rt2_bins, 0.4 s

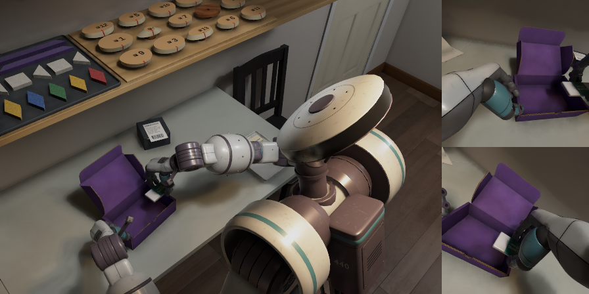R 620 26 914, 1 0 -100, 99 11 1, 45, tips 22 23 153, 30 89 155, 6 88 154. L 577 239 882, 7 -61 -79, -96 -25 11, 23, tips 26 -35 153, 30 -77 154, 6 -81 155. Base. Camera -151 662 2087, 45 -56 -69, -73 -67 7

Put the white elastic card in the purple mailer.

0 125 192 114 128 128 128 189 128 128 128 128 128 128 128 128 128 128 128 128 128 128 128 203 128 128 128 128 128 128 128 128 128 128 128 128
